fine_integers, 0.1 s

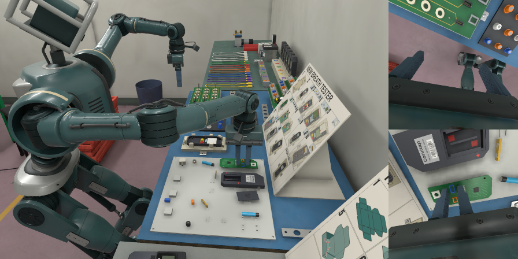R 579 -140 26, 0 0 -100, -98 18 0, 18. L 388 343 146, 0 0 -100, 0 -100 0, 110. Base. Camera 403 -881 567, 3 87 -49, 100 -6 -5
57881,-14003,2579,-20120,24104,-14,1840,38760,34261,14585,31416,21,8,11000,0,0,0

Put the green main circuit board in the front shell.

57881,-14003,2279,-20117,24100,-11,1841,38759,34257,14585,31416,21,8,11000,-22,-8,-1
